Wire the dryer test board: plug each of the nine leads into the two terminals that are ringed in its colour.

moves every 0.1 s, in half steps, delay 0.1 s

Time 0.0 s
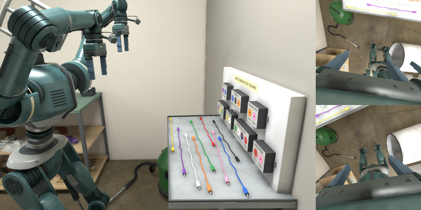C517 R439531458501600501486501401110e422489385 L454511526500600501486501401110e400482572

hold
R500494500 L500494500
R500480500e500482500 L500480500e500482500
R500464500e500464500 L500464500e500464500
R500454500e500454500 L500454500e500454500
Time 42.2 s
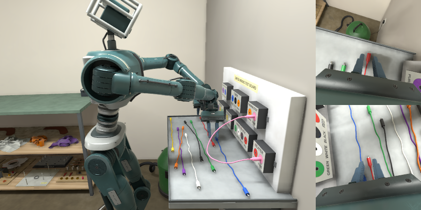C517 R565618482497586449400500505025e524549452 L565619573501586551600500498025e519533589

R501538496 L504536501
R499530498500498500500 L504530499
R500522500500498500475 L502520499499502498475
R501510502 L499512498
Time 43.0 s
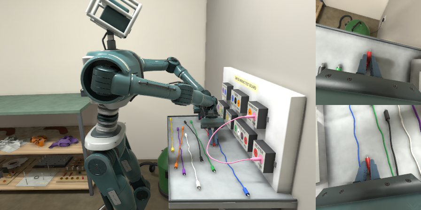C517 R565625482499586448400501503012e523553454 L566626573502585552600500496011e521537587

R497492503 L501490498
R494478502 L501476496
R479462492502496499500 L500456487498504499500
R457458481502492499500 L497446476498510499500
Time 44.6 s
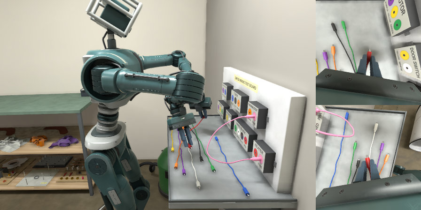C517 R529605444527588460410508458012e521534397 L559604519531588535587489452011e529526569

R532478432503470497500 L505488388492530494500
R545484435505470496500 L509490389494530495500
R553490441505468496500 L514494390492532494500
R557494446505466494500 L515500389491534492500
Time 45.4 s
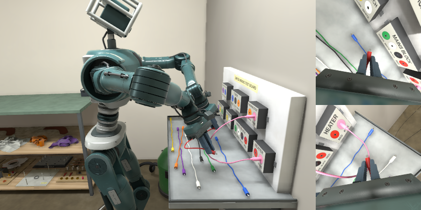C517 R548601420546587483439517422012e494525367 L564602474549587506554475420011e532528542

R564504490507462494500 L521508423490538495500
R566506499505462494500 L522508433490538495500
R561506509505462494500 L522506446491536492500
R550506514505462494500 L519506451491536492500
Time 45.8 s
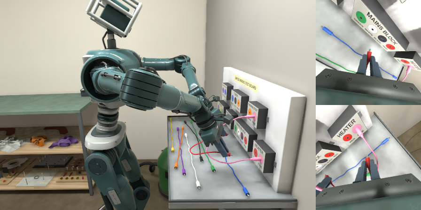C517 R561602418551586500464521409012e489526364 L568603458552584486529467410011e532531536

R541506517507464494500 L513506452491538492500
R537506518507464496500 L512504457491536492500
R529504514505470496500 L509502466494530493500
R522502510503478497500 L508502477494522495500
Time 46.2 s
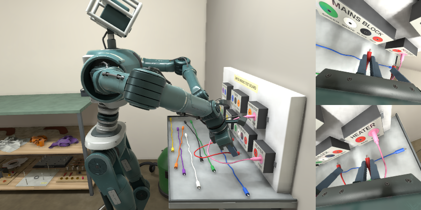C517 R570603422552584517489526404012e491526365 L571604449551580468504461408011e532533535

R516502506501488498500 L509502487
R515500502e505508503 L515502495
R513500500 L512500499
hold
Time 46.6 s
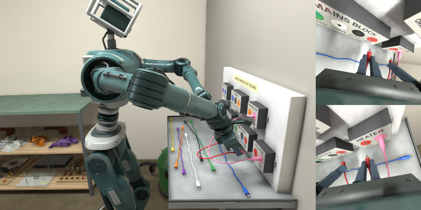C517 R574603422552583522497527404012e493527366 L574605446550578463496459409011e532535535

L500498500500500500500
hold
hold
R510500497 L506498500
R523498493 L515496500e500490492
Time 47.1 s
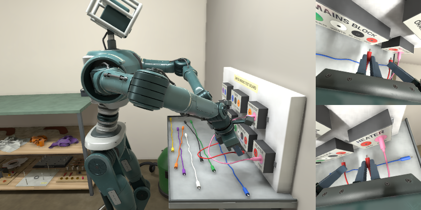C517 R574603422552583521496527404012e493527366 L574604446550578463496459409011e532534535

R531498493 L521496500e499492496
R532498495 L523496500
R528500496499500498500 L523498500
R524498497 L523498500
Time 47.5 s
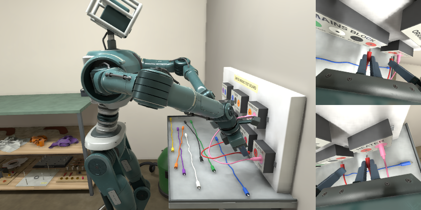C517 R580603421552583521496527404012e496527368 L578604446550578463497459409011e531534534

R522498498 L523500500
R523498500499502498500 L523498501499500498500
R527498498 L526498503
R530496497501502496500 L532496501499498496500
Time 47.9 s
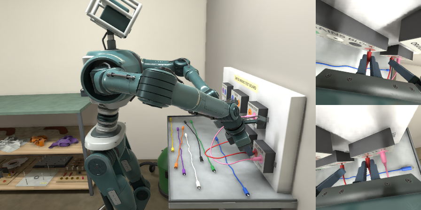C517 R584603421552583521496526404012e499527370 L582604446550579463496459409011e531535532

R532496497 L534498503
R536496496500502494500 L534496503500498494500
R538496495 L536496502
hold
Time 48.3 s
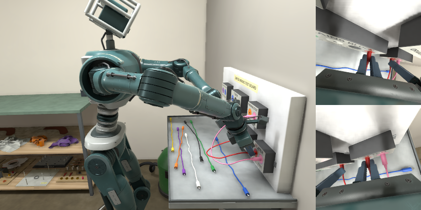C517 R584603421551583521496527404012e500528371 L583604446549579463497460409011e531535531

hold
R526496497 L523496501498498494500
R514496498500502494500 L515498500
R504496499 L504498499499498496500
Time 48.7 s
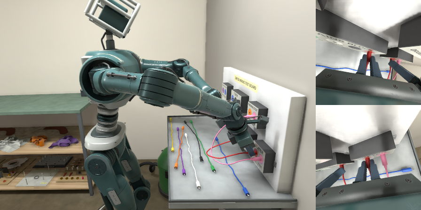C517 R585603421551584521496526404012e500527371 L583604446549579463497460409011e531535532

R496498501501500496500 L496498499499500498500
R494498502 L496498499
hold
hold
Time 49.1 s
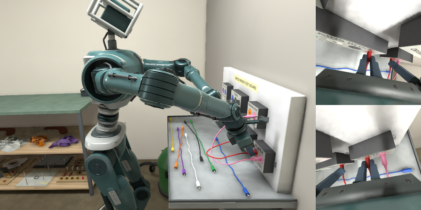C517 R585603421552583521497527404012e499527370 L583604446550578463497459409011e531535532

R498498501500500500510 L498500499500500500510
L499498498
L500498500
R496496499 L499498502
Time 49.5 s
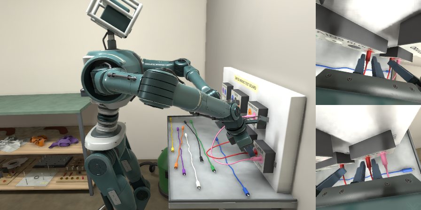C517 R584603421552582521496527404022e499527370 L583603446550578463497459409021e531535532

R483490499 L485492506
R465480496500502500500 L468482513500498500500
R436470496499508502500e454484470 L451474525500492500500
R416462498499516502500e442484465 L441472540501486502500
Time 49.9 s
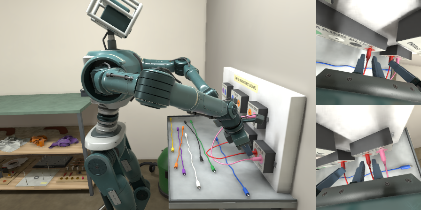C517 R579600420553583520495527404022e493526366 L578601448550578464498459409021e532531536

R408464500497524505500e445490470 L439476553503478503500
R415470500495532506500e461494480 L445484560506470505500
R427474499495536506500 L455492559506464507500
R439478497495538506500 L463496559506462507500
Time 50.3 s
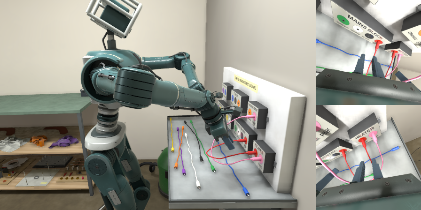C517 R561593420553584509477524406022e484524361 L566597459554581475514462409021e532526543

R445482497495540506500 L469502557506462507500
R449484496493540506500 L476508555506464507500
R449486498493538506500 L486516552506464507500
R452488500495538506500 L494522550508464506500
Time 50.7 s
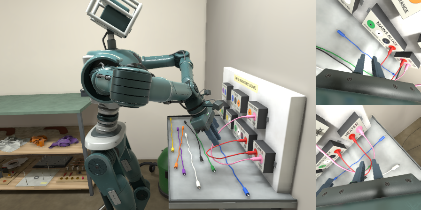C517 R550589420550586491450520416022e485523362 L560597471554584493540467414021e532525544

R452494501495538506500 L501526548508464506500
R455500503493538506503e538486522 L509526545506464507504
R457508504493538506500e543488527 L515526544506464507500
R462518505495540506500e546496530 L518524541506464507500
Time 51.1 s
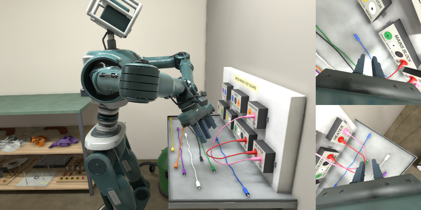C517 R541588420543587478431516429025e490522365 L561602479551586508560472425021e532527544

R466528506496538507500 L519522536506464505500
R473534506495538506500 L518524534506464505500
R479538508495538506500 L517524530508464506500
R486542510495540506500 L516522527506464507500
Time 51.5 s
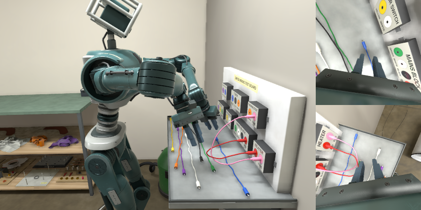C517 R534593421532588464414511450025e499522371 L565607487543587525578478442025e532531542

R490542509495538506500 L516520520506464505500
R493542510495538506500 L518520520506464505500
R495540512495538506500 L515520514506464507500
R495540512495538506500 L516520512506464507500
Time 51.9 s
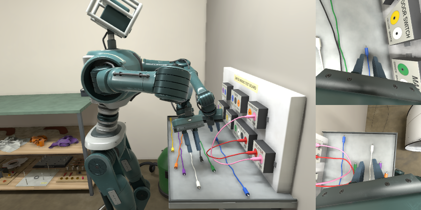C517 R531602423517587455403506476025e509527379 L568612492531587538592484463025e532536537

R497540511495538506500 L515520508506466505500
R499538511495536504500 L512518505506468505500
R499528511497526503500 L509514502506474505500
R500518508499518502500 L506510500503482503500
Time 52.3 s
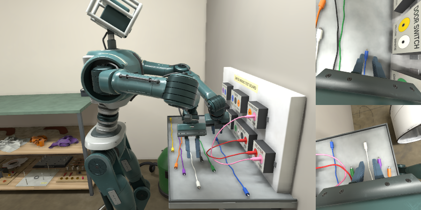C517 R531610426500586449400502504025e514534386 L572616494516586548599489487025e530542529

R499510504
hold
R500500500500500500500
hold
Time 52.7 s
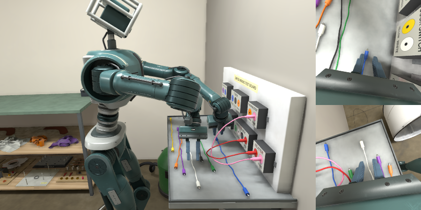C517 R531613427495586449401501512025e516536388 L572617494510586550599491495025e528544525

L500502500
L499510502501500502500
L496520507501502504500
L492528509501504504500
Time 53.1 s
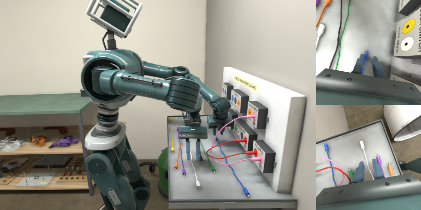C517 R531613427494586449401501512025e516536388 L572618494510586551599491495025e528545525

L493532510501504504500
L493530506501504504500
L499524502501502504500
L496520499500500506500
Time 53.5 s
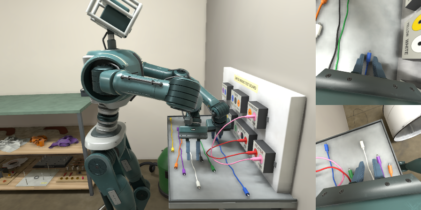C517 R531613427494586449401501512025e516536388 L571624496509586551600494492025e528548525

L494514500501500510475
L496506499
L499506496
hold
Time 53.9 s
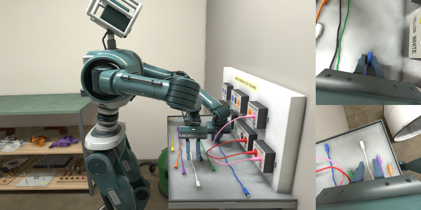C517 R531612427495586449401501512025e516536388 L570626496504585552600500492014e526550523

hold
hold
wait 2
R500500508 L500504515
R501500518 L499502532
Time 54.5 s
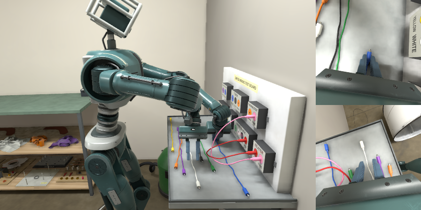C517 R531613427495586449401501512025e516536388 L570626496505585552600499492011e526551522

R503500530 L497500555
R502500537 L497498568
R502500541e521500537 L497496574
R502500541 L494494573
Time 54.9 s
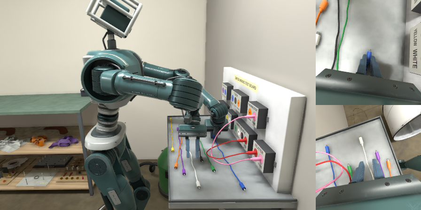C517 R531613433494586449401501512025e520537395 L569626507505586551600499492011e530547538

R502500541 L494492573
R502500541 L494494573
R502500541 L496494572
R502500541 L494494573
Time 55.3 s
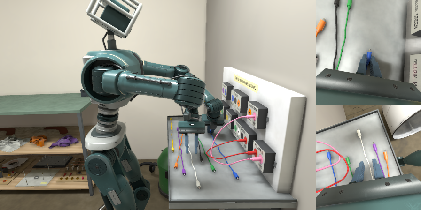C517 R531613441494586449401501512025e522538400 L568625520505586551600499492011e531545549

R502500541 L494494573
R502500541e515496545 L494494573
R500500542e516482547 L496494572
R502500541e514486548 L497494574
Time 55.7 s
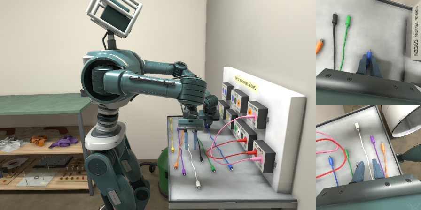C517 R531613450494586449401500512025e525538408 L567624535505586551600499492011e530541563

R502500541 L499496573
R502500541 L501500573
R502500543 L502500572
R502502541 L502500572
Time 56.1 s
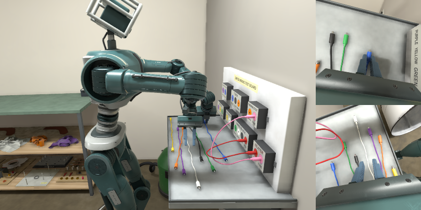C517 R532612460494586449401500512025e528537419 L567623552505586551600499492011e525538578

R504502541 L502498572
R509500537 L503500566
R529502529 L502500549
R555506515 L502500529
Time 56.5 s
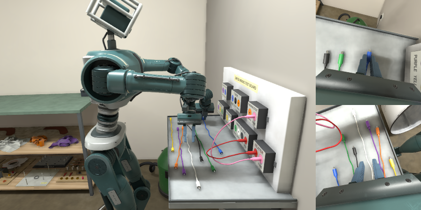C517 R533613468494586449401500512025e529539427 L567623567505586551600499492011e521537586

R576508505 L501500512
R585508500
R591508496
R591510496
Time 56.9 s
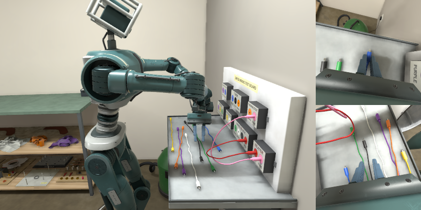C517 R547614469494586449401500512025e529539430 L567623569505586551600499492011e521537587

R591510496
R587508497
R573506499
R554506499
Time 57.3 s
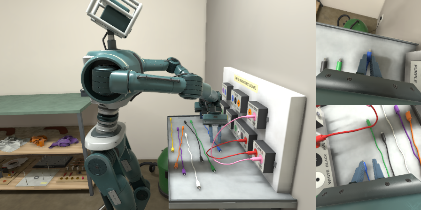C517 R565616468494586449401500512025e528542439 L567623569505586551600499492011e521537587

R529504498
hold
R501500502499498498500
hold
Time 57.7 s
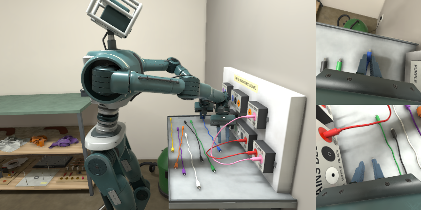C517 R572616468494586449401500512025e527544444 L567623569505586551600499492011e521537587

hold
R495508504500494500500
R491518505500488500500
R485528506500482500500
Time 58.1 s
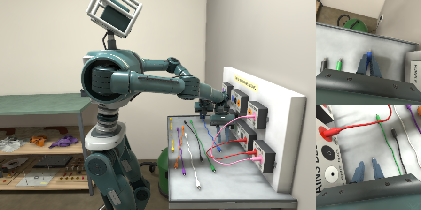C517 R572617468496586448401501510025e527544444 L567623569505586551600499492011e521537587

R484532509500482500500
R487530506501486502500
R495526504
R500518500500498500500
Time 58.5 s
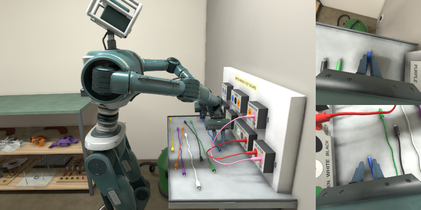C517 R569623470501586448400500498025e527546443 L567623569505586551600499492011e521537587

R500514500500500500475
R499508502
R497506505500500500500
hold
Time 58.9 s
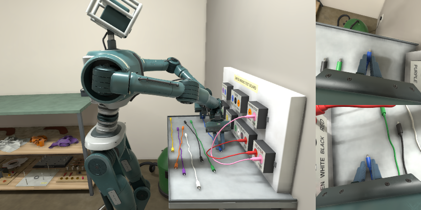C517 R570625470502585448400501497013e526548444 L567623569505586551600499492011e521537587

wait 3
R497506503502500501500
hold
hold
R496492501 L500492500
